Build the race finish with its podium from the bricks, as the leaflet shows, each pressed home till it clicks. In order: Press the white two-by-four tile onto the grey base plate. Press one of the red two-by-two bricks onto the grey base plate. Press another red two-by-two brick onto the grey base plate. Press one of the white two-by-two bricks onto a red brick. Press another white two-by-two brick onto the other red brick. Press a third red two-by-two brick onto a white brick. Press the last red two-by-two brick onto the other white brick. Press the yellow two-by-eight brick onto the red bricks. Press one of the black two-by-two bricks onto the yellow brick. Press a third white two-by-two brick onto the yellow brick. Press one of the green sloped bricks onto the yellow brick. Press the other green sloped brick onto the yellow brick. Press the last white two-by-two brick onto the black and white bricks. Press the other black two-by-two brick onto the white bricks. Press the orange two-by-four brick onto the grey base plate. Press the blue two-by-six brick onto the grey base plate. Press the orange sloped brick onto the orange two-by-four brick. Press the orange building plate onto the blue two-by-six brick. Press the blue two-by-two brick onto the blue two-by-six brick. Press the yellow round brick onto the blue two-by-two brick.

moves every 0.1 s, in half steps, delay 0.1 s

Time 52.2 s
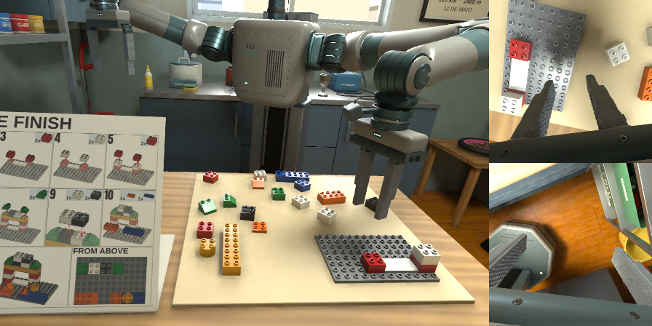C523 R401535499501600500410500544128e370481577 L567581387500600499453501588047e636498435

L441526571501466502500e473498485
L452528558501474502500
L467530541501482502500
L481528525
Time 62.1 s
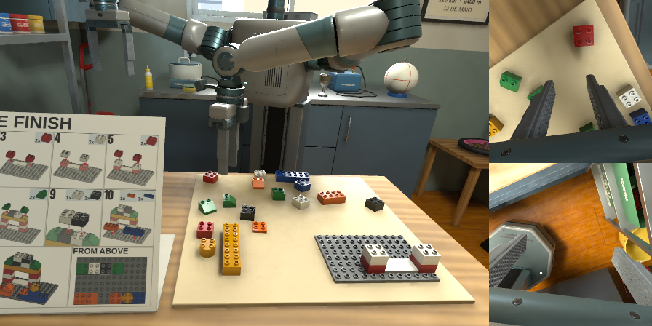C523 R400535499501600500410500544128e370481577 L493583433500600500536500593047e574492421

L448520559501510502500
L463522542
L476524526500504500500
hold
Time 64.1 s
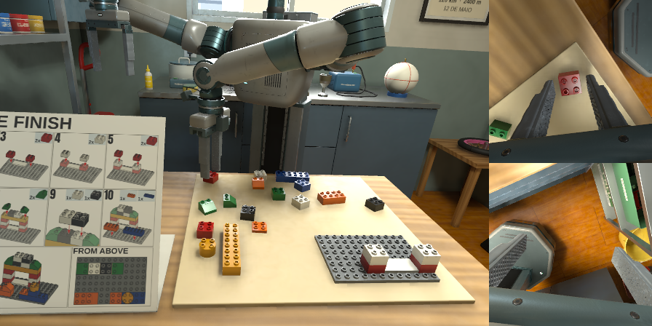C523 R401535499501600500410501544128e370481577 L483593444500600500542499591047e560498422

hold
L503502501
L503500501500500500500
hold
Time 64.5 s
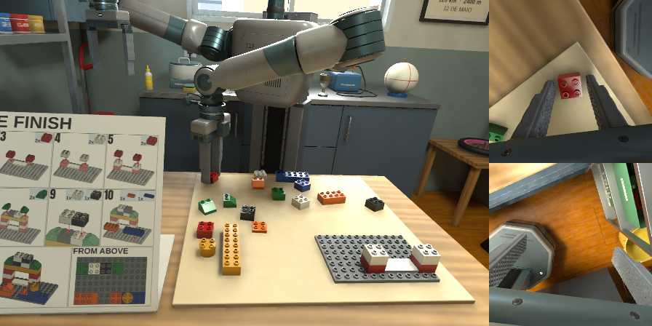C523 R401535499501600500410501544128e370481577 L483596444500600500541500591047e560500421

hold
L501498502500500500471
hold
hold
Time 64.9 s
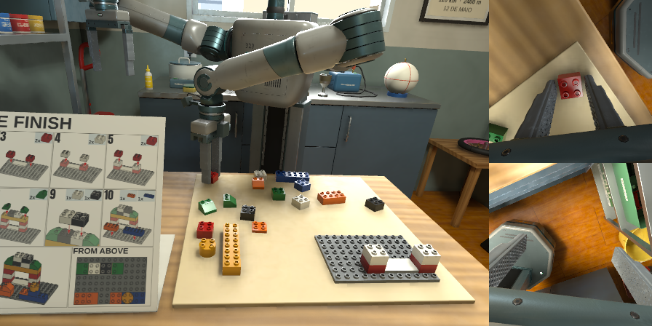C523 R401535499501600500410501544128e370481577 L483596444500600500541500591031e560500421

hold
L508492497
L516480492500498500500
L530470480500496500500
L549468465500494500500
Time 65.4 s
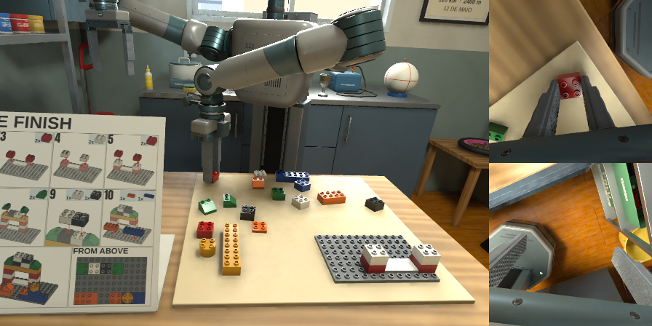C523 R400535499501600500410501544128e370481577 L484595444500600500541500591030e560499421

L568470450500492500500
L585470436500488500500
L600472426500486500500e610484496
L608472420500486500500e618486500
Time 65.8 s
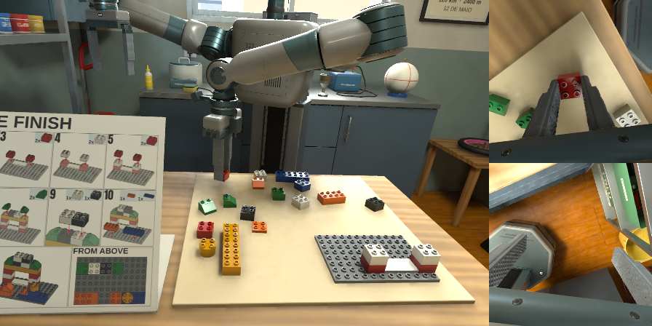C523 R401535499501600500410501544128e370481577 L493591437500600500537500593030e572497420

L613476417500486500500e619492505
L614476414500486500500e618492510
L615480413499484498500
L616480415499484498500
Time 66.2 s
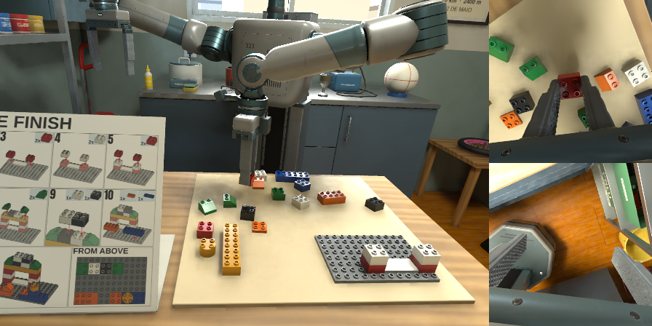C523 R401535499501600500410501544128e370481577 L510586423499600500530500595030e592494421

L616480415499484498500
L616482415500484500500
L615484413500484500500e589508525
L615484413500484500500e580506526
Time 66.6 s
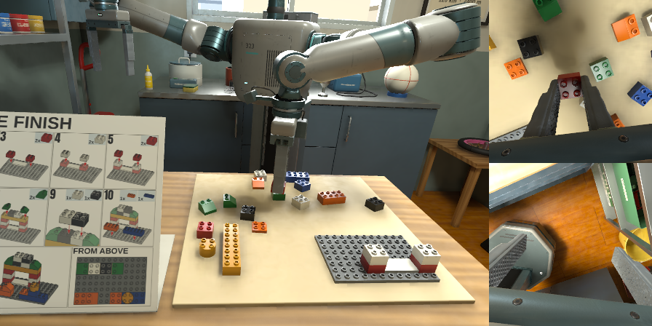C523 R401535499501600500410501544128e370481577 L528584409500600500521500598030e610495424

L615486413499486498500e570504525
L615486413499486498500e566506526
L615486413499486498500e557508524
L616488415499484498500e552510523
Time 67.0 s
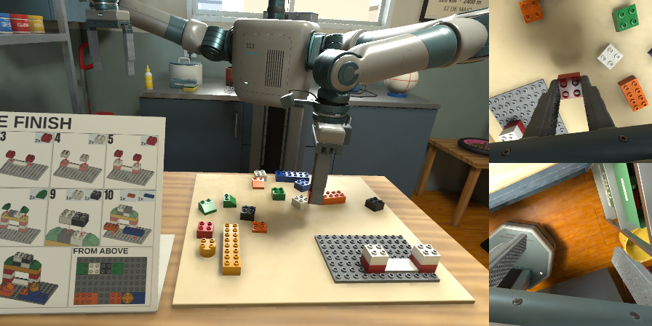C523 R401535499501600500410501544128e370481577 L547581395500600501513500599030e623496429

L616490415499484498500e546510522
L614492414499484498500e536510517
L609494418499486498500e525510512
L603496424499486498500e518510509
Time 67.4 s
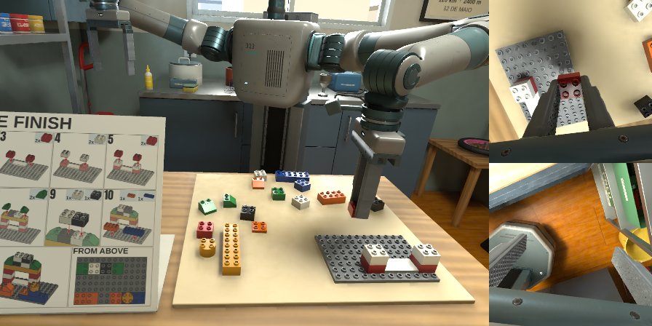C523 R401535499501600500410500544128e370481577 L565580381500600501504499600030e632497433

L594498432499488498500
L583500440497488499500
L569504449497490499500
L556508458497492499500
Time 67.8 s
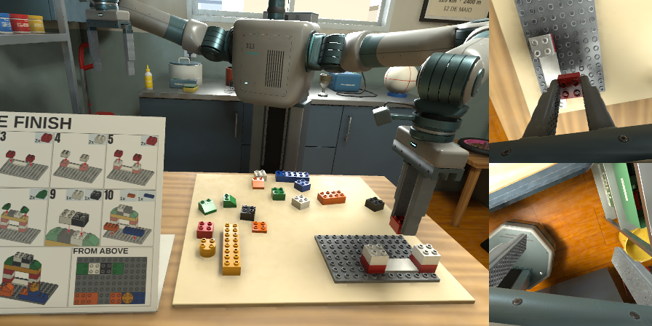C523 R401535498501600500410500544128e370481577 L581580369500600501497499600030e635499434

L542510469
L527514482
L513514491500498500500
hold
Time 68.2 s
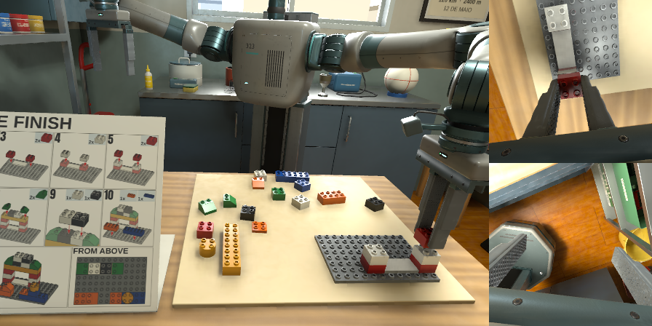C523 R401535498501600500410500544128e370481577 L589582363500600500494500600030e635501434

L503502501
L501498502
hold
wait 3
L498498504
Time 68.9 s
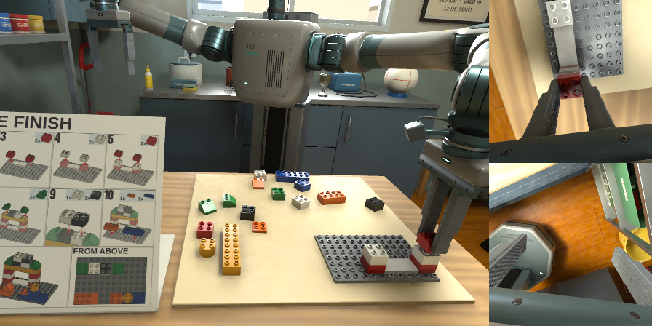C523 R401535498501600500410500544128e370481577 L589583363500600500493500600030e635502434

L497498502
hold
hold
L499496503
hold
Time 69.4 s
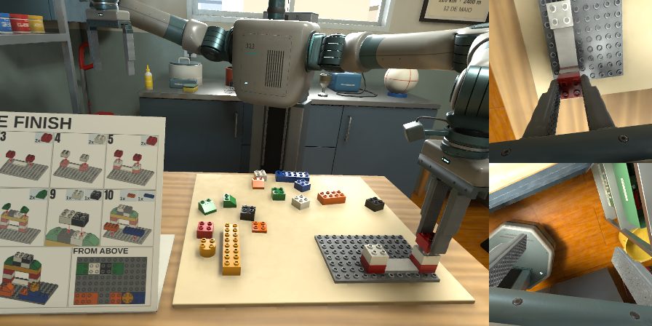C523 R401535498501600500410500544128e370481577 L589583363500600500493500600030e634502434

hold
L499498503
L499500503
L499504503
L501506502
L503506501
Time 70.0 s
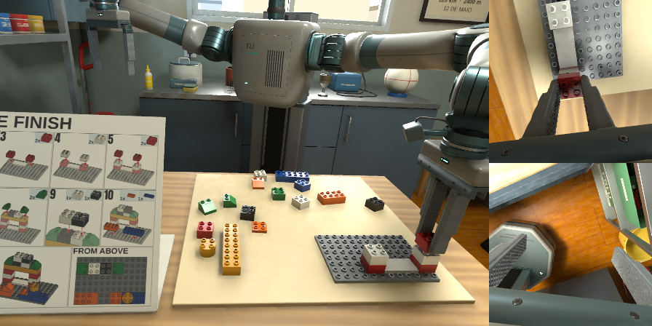C523 R401535498501600500410500544128e370481577 L589583363500600500493500600030e635502434

L503506501
L501508502
L501514502
L501522502
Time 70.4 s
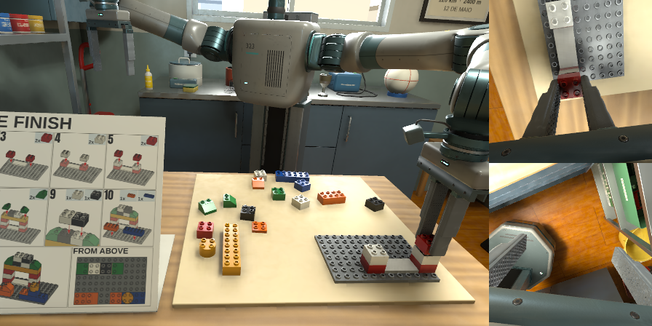C523 R401535499501600500410500544128e370481577 L589584363500600500493500600030e634502434

L502526503
L502524503
L502520503
L502508503
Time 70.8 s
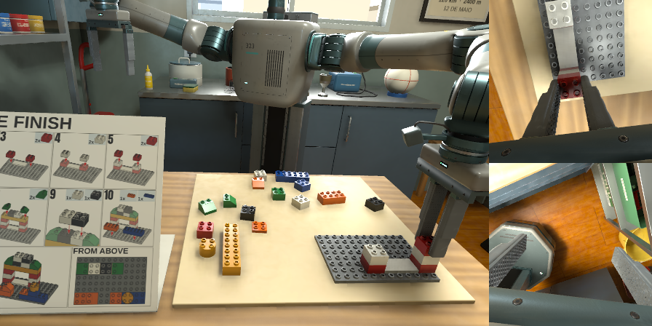C523 R401535499501600500410501544128e370481577 L589585363500600500493500600030e634503433

L502496503
L502492503
hold
hold
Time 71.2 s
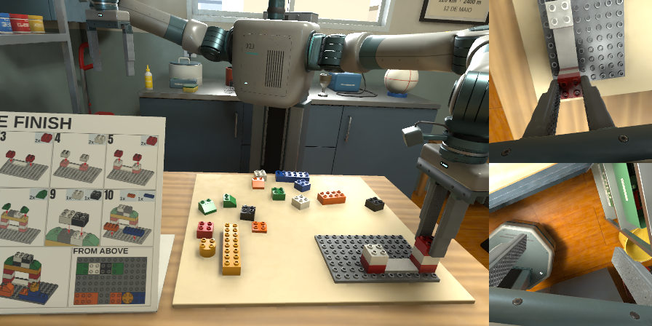C523 R401535498501600500410500544128e370481577 L589585363500600500493500600030e634503434

hold
L499494503
hold
hold
L499508503
